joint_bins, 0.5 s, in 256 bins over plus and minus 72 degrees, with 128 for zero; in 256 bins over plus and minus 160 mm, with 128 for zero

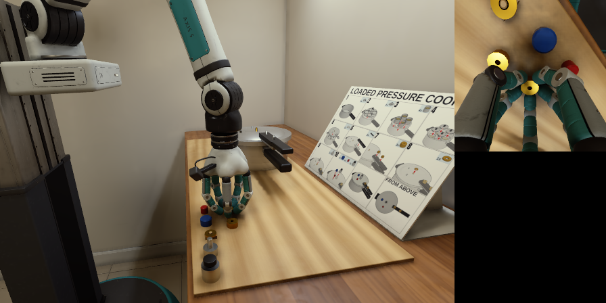R joints 36 56 103 0 20 -116, 459 -294 25, 0 0 -100, 17 98 0, 22, tips 0 -20 147, 18 -6 148, 11 15 147, -11 15 147, -19 -6 147. Torso joints 862. Base. Camera 375 -828 328, 16 94 -30, 98 -18 -4

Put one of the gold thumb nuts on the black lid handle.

124 119 132 128 133 123 7 128 133 125 115 132 122 120 117 122 136 117 122 140 132 123 128 128 128 128
